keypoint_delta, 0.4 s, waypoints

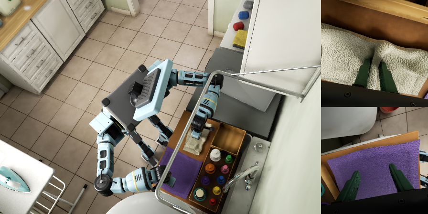R -196 1501 323, 0 100 0, -89 0 47, 60. L 7 1556 626, 0 100 -1, -44 -1 -90, 21. Base. Camera 1596, -14 87 48, 99 16 0

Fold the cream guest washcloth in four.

R501500500499500500499500500 L500503500490499481510500522 B500500500
